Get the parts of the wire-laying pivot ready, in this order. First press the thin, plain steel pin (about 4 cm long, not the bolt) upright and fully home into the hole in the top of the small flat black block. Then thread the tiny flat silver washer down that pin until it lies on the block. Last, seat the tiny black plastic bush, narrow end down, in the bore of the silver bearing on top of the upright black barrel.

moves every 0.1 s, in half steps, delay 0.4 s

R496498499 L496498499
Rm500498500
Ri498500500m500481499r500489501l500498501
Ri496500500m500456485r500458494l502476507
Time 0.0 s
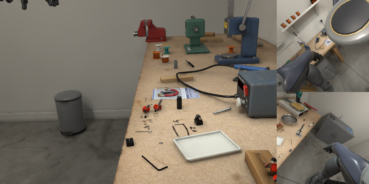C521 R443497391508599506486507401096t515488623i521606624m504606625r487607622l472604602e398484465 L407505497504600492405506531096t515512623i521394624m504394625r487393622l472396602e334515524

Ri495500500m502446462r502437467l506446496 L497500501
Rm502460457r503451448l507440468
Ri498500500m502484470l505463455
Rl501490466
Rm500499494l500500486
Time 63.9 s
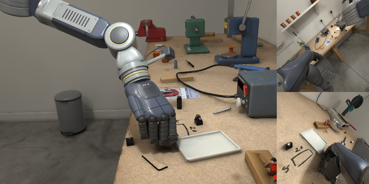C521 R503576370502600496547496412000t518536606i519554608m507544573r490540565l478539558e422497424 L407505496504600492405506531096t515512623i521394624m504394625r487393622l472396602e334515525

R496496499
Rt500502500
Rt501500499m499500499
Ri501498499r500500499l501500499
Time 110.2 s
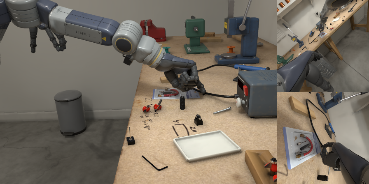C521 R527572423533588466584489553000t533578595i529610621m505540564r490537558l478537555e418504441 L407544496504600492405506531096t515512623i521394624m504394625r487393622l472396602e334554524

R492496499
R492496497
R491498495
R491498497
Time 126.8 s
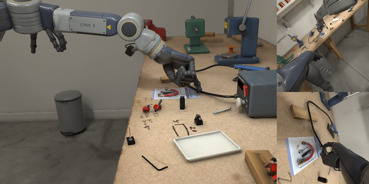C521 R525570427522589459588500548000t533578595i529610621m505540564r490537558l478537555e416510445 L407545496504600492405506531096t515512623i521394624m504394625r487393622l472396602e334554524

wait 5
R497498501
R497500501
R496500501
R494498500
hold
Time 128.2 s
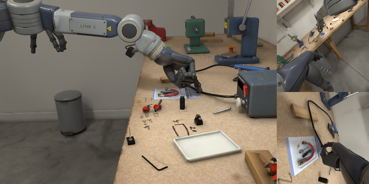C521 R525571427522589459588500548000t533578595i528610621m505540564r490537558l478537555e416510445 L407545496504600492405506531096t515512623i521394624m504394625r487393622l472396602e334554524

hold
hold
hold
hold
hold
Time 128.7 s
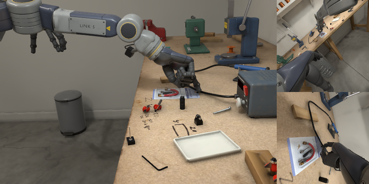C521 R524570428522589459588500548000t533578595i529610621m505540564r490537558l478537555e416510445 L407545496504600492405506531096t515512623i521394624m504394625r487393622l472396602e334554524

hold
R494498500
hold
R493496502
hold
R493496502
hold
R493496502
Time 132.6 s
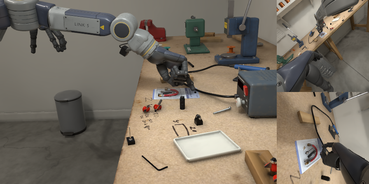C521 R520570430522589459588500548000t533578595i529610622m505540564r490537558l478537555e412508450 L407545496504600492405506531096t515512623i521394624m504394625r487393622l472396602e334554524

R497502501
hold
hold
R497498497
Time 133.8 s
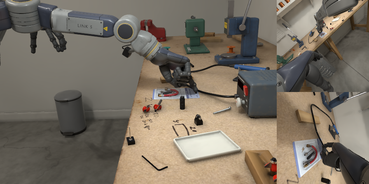C521 R522571430523589459588500548000t533578595i529610622m505540564r490537558l478537555e414509448 L407545496504600492405506531096t515512623i521394624m504394625r487393622l472396602e334554524

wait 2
R498498499
R499498497
R498498495
R498498495
R496496494
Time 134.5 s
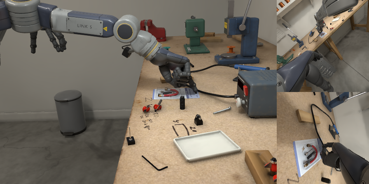C521 R522571430522589459588500548000t533578595i529610622m505540564r490537558l478537555e414509448 L407545496504600492405506531096t515512623i521394624m504394625r487393622l472396602e334555524

R496496494
R496496494
hold
R496494499
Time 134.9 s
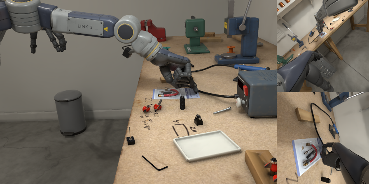C521 R523571429522588459588500548000t533578595i529610622m505540564r490537558l478537555e414509447 L407545496504600492405506531096t515512623i521394624m504394625r487393622l472396602e334555524

R496492501
R496486501
R496482501
R496486501
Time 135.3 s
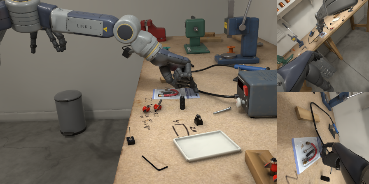C521 R522571428522589459588500548000t533578595i529610622m505540564r490537558l478537555e414509447 L407545496504600492405506531096t515512623i521394624m504394625r487393622l472396602e334555524

hold
hold
R498498499
hold
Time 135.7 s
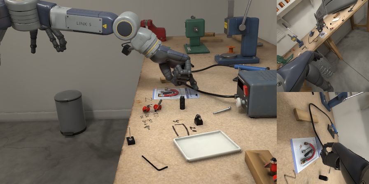C521 R522569428522589459588500548000t533578595i529610622m505540564r490537558l478537555e414508447 L407545496504600492405506531096t515512623i521394624m504394625r487393622l472396602e334555524

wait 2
R498480499508510496500
R500464500517520495500
R502458501521526495500
R502458501522528493500
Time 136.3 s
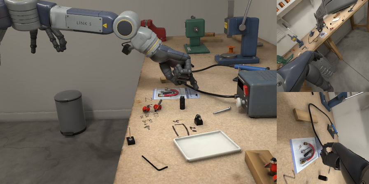C521 R522569428522589459588500548000t533578595i529610622m505540564r490537558l478537555e414508447 L407545496504600492405506531096t515512623i521394624m504394625r487393622l472396602e334555524

R504466501522528493500e501492498
R502476501519526494500
R501486498512516496500
hold
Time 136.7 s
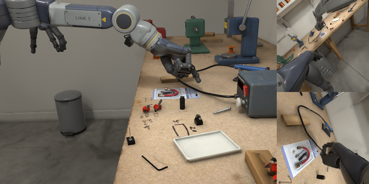C521 R523563428520592466593493536000t533578595i529610622m505540564r490537558l478537555e414506448 L407545497504600492405506531096t515512623i521394624m504394625r487393622l472396602e334555524

hold
R496498501
hold
Rt500493508i498499500m500500501
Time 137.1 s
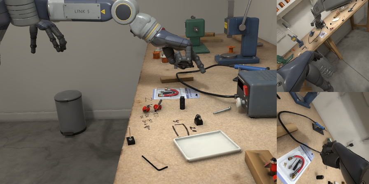C521 R524558429519595475597486518000t533578595i529610622m505540564r490537558l478537555e413505448 L407545496504600492405506531096t515512623i521394624m504394625r487393622l472396602e334555524

Rt497473523i494498501m501501503r500501501
Rt490439531i490497502m501501505r500500502l501501501
Rt487425521i490497502m501502508r500501504l501500501
Rt486440505i493497501m500502507r500502507l501501504
Rt490465496m500502505
Rr500502503
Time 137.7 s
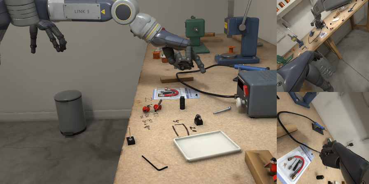C521 R524558429519595475597485518000t533569605i526609622m505540565r490537559l478537555e413505448 L407545496504600492405506531096t515512623i521394624m504394625r487393622l472396602e334555524

Rm500501501
Rt500506501i500496502l500501501
R496498499505506498500t500515501i500488502
R498498499511512498500t500515498i500489501
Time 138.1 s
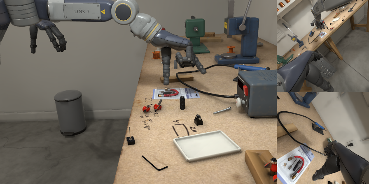C521 R524558429519595475597485518063t518497626i516606624m506542573r490539564l479538558e413505448 L407545496504600492405506531096t515512623i521394624m504394625r487393622l472396602e334555524

R500498500517518495500t500512494i500491500
R501498498519524494500t500511487i499495498
R500498500519526494500t501510485i500491489
R501498503521526495500t501511489i500489484
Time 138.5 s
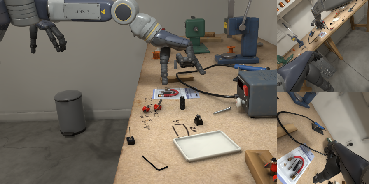C521 R524558429519595476598485516061t515496624i516600626m506544574r490540566l479539560e413505448 L407545496504600492405506531096t515512623i521394624m504394625r487393622l472396602e334555524

R503500503522526493500t501512494i501490484
R504502501520526492500t501510498i501491492
R504500501519526494500t501511499i501490497
R504500501521526495500t501507500i502488500
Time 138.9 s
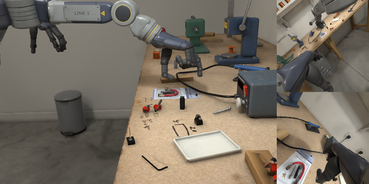C521 R525558429519597486598480497037t516513612i515586623m506544574r490540566l479539560e413507449 L407545496504600492405506531096t515512623i521394624m504394625r487393622l472396602e334555524

R504502501522526493500t500504500i501489500
R506502502522526493500t500502500i501495500
R506502502521526495500t500499500e508512490 Le500500500
R506502502521526495500t500500498i501493497m500500498r500500499l500500499
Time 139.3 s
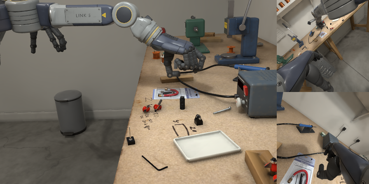C521 R527559430522598498594478474017t517526606i517572608m506544574r490540566l479539560e413511449 L407545496504600492405506531096t515512623i521394624m504394625r487393622l472396602e334555524

R508500503520526492500t500499500i500498500m500500499r499500500l501500500
R508502503520526492500t500503499i500497499r499500500
R507504505521526495500t501512496i501491496m500500498r500500498l500500498
R507502505521526495500t500502500i500498500m500500501r501500500l500499500
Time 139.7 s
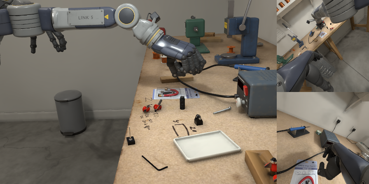C521 R529560431527596509586480453008t517531607i518563608m506544574r490540566l479539560e414514448 L407545497504600492405506531096t515512623i521394624m504394625r487393622l472396602e334555524

R508502503522526493500i499503502l500500501
R507504505522526493500i499506503r500500501
R504504506517522495500t500498501
R503500503512516496500
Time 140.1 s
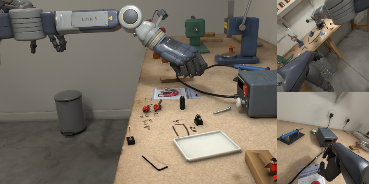C521 R532561432534592518574485434001t518535605i519558606m506543573r490540565l479539559e415517446 L407545496504600492405506531096t515512623i521394624m504394625r487393622l472396602e334555524

hold
R498496499503502499500
hold
hold
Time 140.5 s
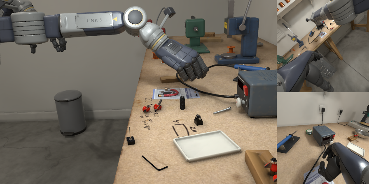C521 R534562434542588524559493420004t517533606i518560608m506543574r490540566l479539560e417520443 L407545496504600492405506531096t515512623i521394624m504394625r487393622l472396602e334555524

hold
hold
hold
R494498500
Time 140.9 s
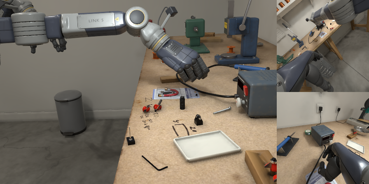C521 R535562434544586525556495417004t518533606i518561608m506543574r490540566l479539560e418520442 L407545496504600492405506531096t515512623i521394624m504394625r487393622l472396602e334555524

R494496500
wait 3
R496502501 L496504501
R496516501e501514496 L496516501e500518500
R494532498e501532496 L498532499e502534501
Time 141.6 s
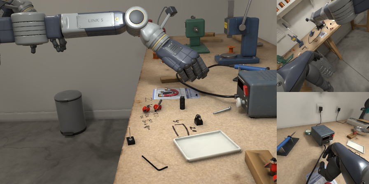C521 R535562434544586525556496417004t518533606i518561608m506543574r490540566l479539560e418520442 L407545496504600492405506531096t515512623i521394624m504394625r487393622l472396602e334555524

R496540499e501544496 L498542499e502542501
R496540501e502544494 L498542499e500542500
R496530501e501538496 L496532501e502534501
R496512501 L496514501
hold
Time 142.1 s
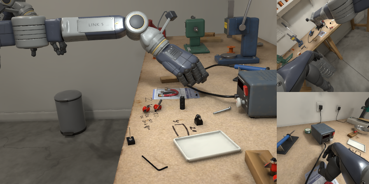C521 R535566434544586525556496417004t518533606i518561608m506543574r490540566l479539560e417523442 L407549496504600492405506531096t515512623i521394624m504394625r487393622l472396602e334559524

R494496498
hold
hold
R496504501
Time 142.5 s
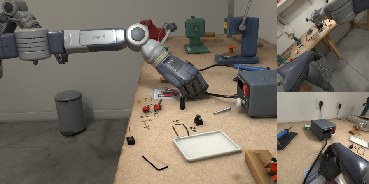C521 R535573434544586525556495417004t518533606i518561608m506543574r490540566l479539560e417530442 L407556497504600492405506531096t515512623i521394624m504394625r487393622l472396602e334566524

R496506499
R496508499
R494508498
hold
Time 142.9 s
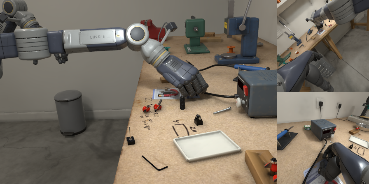C521 R535573434544586525556496417004t518533606i518561608m506543574r490540566l479539560e417530442 L407556496504600492405506531096t515512623i521394624m504394625r487393622l472396602e334566524

hold
hold
hold
hold
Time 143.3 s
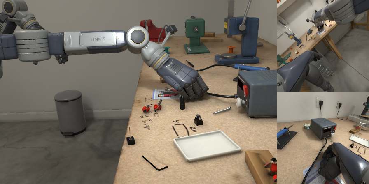C521 R535575434544586525556495417004t518533606i518561608m506543574r490540566l479539560e417531442 L407556496504600492405506531096t515512623i521394624m504394625r487393622l472396602e334566524

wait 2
R497498501
hold
R498500499
R496502501
R496502501
hold
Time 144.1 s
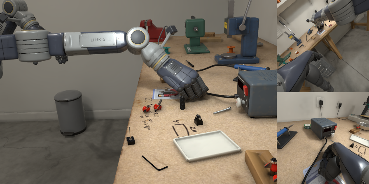C521 R535575434544586525556496417004t518533606i518561608m506543574r490540566l479539560e417532442 L407556497504600492405506531096t515512623i521394624m504394625r487393622l472396602e334566524

hold
hold
hold
Rt500499501
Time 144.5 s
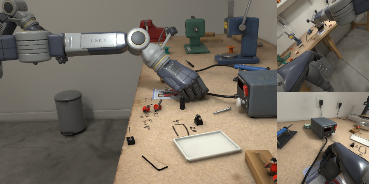C521 R535576434544586525556496417004t518533606i518561608m506543574r490540566l479539560e418532442 L407556496504600492405506531096t515512623i521394624m504394625r487393622l472396602e334566524

hold
hold
Rt499499501
R496500501
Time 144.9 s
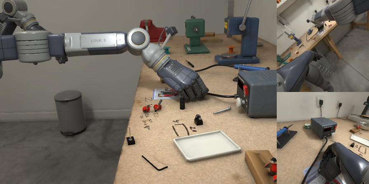C521 R535576434544586525556496417004t518533606i518561608m506543574r490540566l479539560e418532442 L407556496504600492405506531096t515512623i521394624m504394625r487393622l472396602e334566524

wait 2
Rt500504500i501495500
hold
Ri501495500
Ri500495500
Rt499501501i500495500
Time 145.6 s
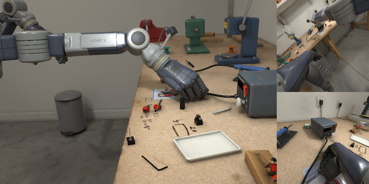C521 R535576434544586525556496417004t518534606i518560608m506543574r490540566l479539560e418532442 L407556497504600492405506531096t515512623i521394624m504394625r487393622l472396602e334566524

Rt499502501
Rt499498500i500499499l500500499
Rm500500499r500500499l500500498
Rm500500498
